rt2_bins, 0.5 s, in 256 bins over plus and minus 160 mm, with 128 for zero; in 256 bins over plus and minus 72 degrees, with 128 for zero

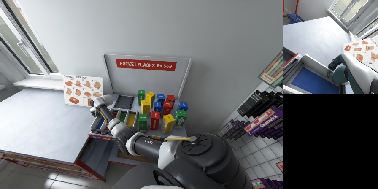R 643 -86 45, 7 3 -100, 77 63 8, 0, tips 15 39 124, 23 52 125, 7 53 125, -10 43 56, -21 42 51. Base. Head -40 40. Camera 55 -56 675, 58 -49 -65, -64 -77 0

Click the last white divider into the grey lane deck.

0 130 128 138 128 128 128 255 128 128 128 128 128 128 128 128 128 128 128 128 128 128 128 128 128 128 128 128
